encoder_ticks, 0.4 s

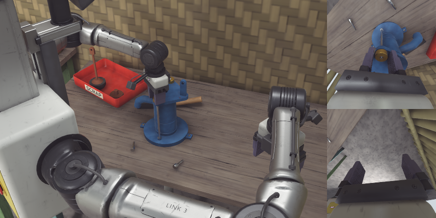R joints 104 70 -93 109 98 -98 39, 461 -401 358, 0 0 -100, 0 -100 0, 94. L joints 87 38 -95 104 86 -84 -125, 511 152 216, 0 0 -100, 20 98 0, 37. Torso joints 304. Base. Camera -169 -809 1083, 47 63 -62, 79 -62 -4
3235,2849,989,3283,3161,929,2487,94,3040,2475,968,3232,3032,1092,626,37,304,0,0,2048

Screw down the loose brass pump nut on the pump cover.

3234,2850,989,3284,3160,930,2486,94,3030,2475,979,3232,3025,1085,1246,37,305,0,0,2048
